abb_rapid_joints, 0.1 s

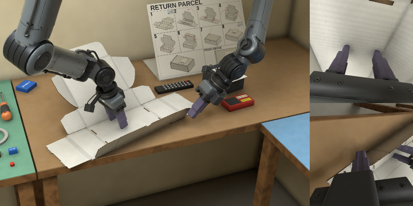R joints 2 52 -108 94 34 -10 -90, 56 -184 48, 32 50 -81, 4 84 53, 0. L joints 14 22 -75 79 -30 -41 9, 221 6 18, -1 -28 -96, 100 -5 0, 52. Torso joints 687. Base. Camera -847 821 917, 63 -58 -53, -67 -74 2
T_ROB_R: MoveAbsJ [2.5,51.7,-107.7,93.5,34.5,-9.7,-90.4], vmax, fine, tool0;
T_ROB_R: g_MoveTo 0.0;
T_ROB_L: MoveAbsJ [13.7,21.6,-75.3,79.2,-30.2,-40.6,9.5], vmax, fine, tool0;
T_ROB_L: g_MoveTo 51.6;
Set_torso [687.0];
Set_base [0.0,0.0,0.0];

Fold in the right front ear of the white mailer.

T_ROB_R: MoveAbsJ [6.3,52.1,-106.7,93.4,28.0,-8.4,-87.4], vmax, fine, tool0;
T_ROB_R: g_MoveTo 0.2;
T_ROB_L: MoveAbsJ [13.4,21.3,-76.1,78.0,-28.9,-39.9,8.6], vmax, fine, tool0;
T_ROB_L: g_MoveTo 52.4;
Set_base [-0.1,0.0,0.0];
